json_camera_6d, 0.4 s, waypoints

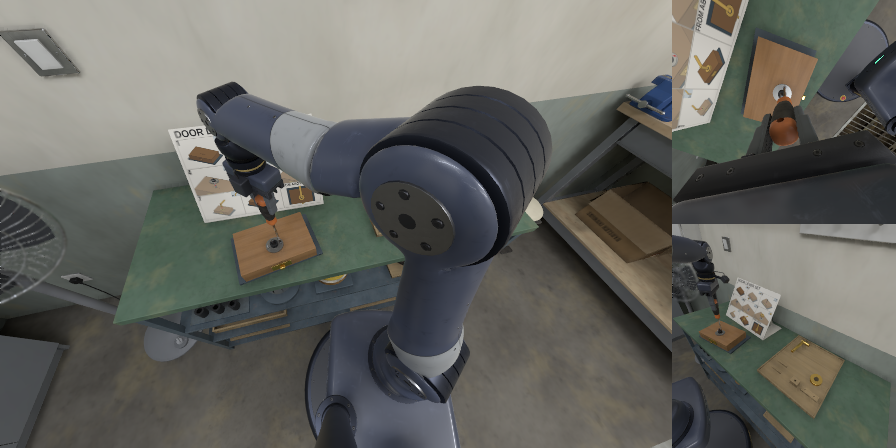R -166 -44 530, 0 57 82, 85 43 -30, 31. Camera 1442, 0 -57 -82
{"arm": {"position": [-0.166, -0.044, 0.530], "rotation": [0.523, -0.699, 0.488, 0.852, 0.431, -0.296], "gripper": 0.031}}

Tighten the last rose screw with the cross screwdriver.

{"arm": {"position": [-0.164, -0.041, 0.532], "rotation": [0.959, -0.231, 0.162, 0.282, 0.789, -0.545], "gripper": 0.022}}
